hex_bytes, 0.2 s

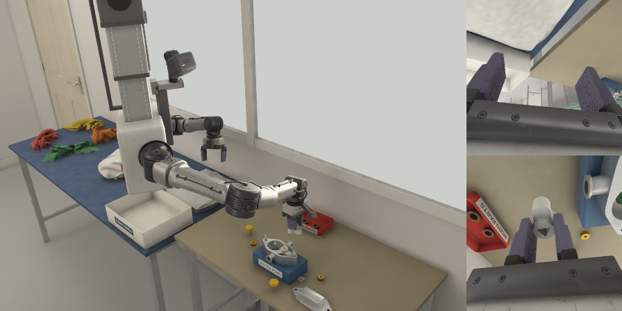R 185 1042 1455, 1 100 0, -72 1 -69, 26. L -153 983 1947, -5 94 -34, 92 -9 -39, 94. Base. Camera 1173, -3 45 89, 100 6 0

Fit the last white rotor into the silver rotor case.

80CA6F6F7800800800D84800800800800800800000800800800
